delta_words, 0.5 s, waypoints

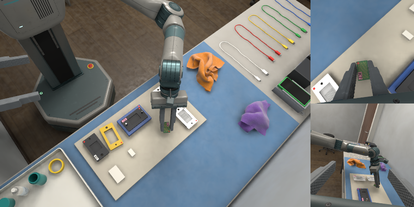R -302 515 307, 88 21 42, 45 -12 -88, 128. L 101 835 286, 4 89 -45, -100 0 -9, 27. Camera 894, 6 90 42, 100 -7 0

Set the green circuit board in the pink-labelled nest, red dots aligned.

R right 0 tipaway 0 L left 35 up 10 away 11 ccw 37 close 3
